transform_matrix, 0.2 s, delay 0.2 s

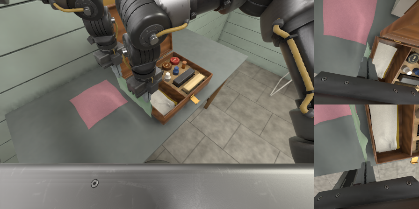R 389 39 210, 0 1 -100, 71 -71 -1, 2. L 523 174 210, -1 -1 -100, 70 -71 0, 2. Base. Head 0 57. Camera 120 0 584, 54 0 -84, 0 -100 0
right matrix: 0.709 0.706 -0.004 0.389 0.706 -0.709 0.005 0.039 0.001 -0.006 -1.000 0.210; gripper: 0.002
left matrix: 0.711 0.704 -0.008 0.523 0.703 -0.711 -0.010 0.174 -0.013 0.002 -1.000 0.210; gripper: 0.002
base: 0.000 0.000 0.000
head: 0.001 0.999

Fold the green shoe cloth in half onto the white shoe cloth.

right matrix: 0.712 0.702 0.000 0.408 0.702 -0.712 0.003 0.016 0.002 -0.002 -1.000 0.213; gripper: 0.000
left matrix: 0.713 0.701 -0.006 0.543 0.701 -0.713 0.002 0.149 -0.003 -0.005 -1.000 0.212; gripper: 0.001
base: 0.000 0.000 -0.001
